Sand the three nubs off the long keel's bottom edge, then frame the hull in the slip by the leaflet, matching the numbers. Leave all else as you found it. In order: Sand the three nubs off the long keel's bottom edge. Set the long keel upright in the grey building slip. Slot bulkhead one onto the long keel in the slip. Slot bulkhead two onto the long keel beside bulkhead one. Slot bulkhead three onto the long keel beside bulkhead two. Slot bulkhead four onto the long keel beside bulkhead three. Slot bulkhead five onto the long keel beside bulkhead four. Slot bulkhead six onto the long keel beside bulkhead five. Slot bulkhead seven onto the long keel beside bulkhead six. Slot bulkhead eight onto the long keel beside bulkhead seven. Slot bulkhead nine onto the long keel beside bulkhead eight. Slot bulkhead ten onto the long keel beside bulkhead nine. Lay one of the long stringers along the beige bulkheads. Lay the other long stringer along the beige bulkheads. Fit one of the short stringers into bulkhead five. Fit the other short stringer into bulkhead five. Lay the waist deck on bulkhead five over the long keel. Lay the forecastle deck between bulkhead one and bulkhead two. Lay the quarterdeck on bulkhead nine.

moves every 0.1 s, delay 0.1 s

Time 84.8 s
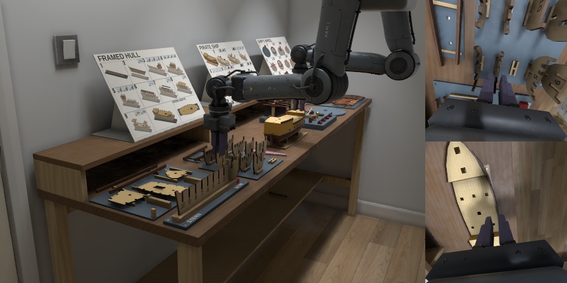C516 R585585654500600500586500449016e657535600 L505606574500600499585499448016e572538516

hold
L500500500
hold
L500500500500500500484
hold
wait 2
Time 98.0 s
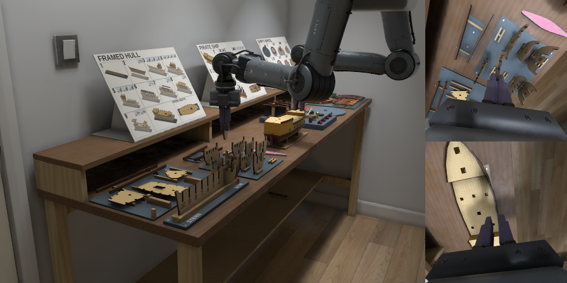C516 R584585654500600499586500449016e657535600 L509584579500600500599500490004e562537510

L499486464500482500500
L498488465500482500500
L498492465499483499500
L498494466499483500500
L499495467500482500500
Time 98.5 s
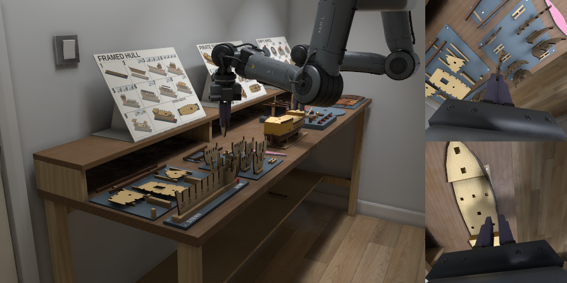C516 R585585654500600499586500449016e657535600 L509578561500600500598500520004e563536495

L499497466500482500500
L499499466500483500500
L499500466499483500500
L499500466499482500500
L498500466500482500500
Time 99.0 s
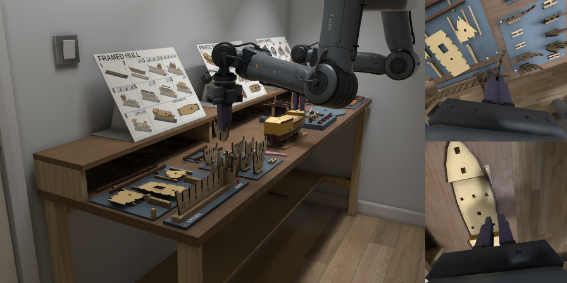C516 R585585654500600499586500449016e657535600 L508577541500600500583500555004e569534484

L498500465500483500500
L499500466500483500500
L499501466499482500500
L499503467499483500500
L498509472500486500500
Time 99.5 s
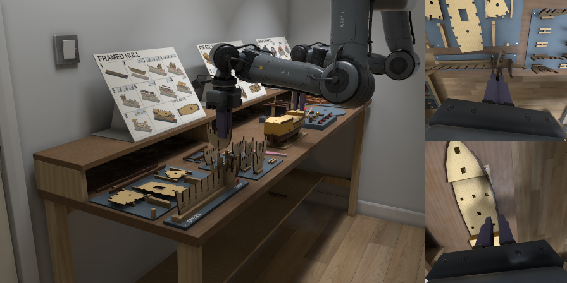C516 R585585654500600499586500449016e657535600 L507577523500600500563500578004e576532477

L499516478500489500500
L500521488499493500500
L500522495
L500514499
L500504500
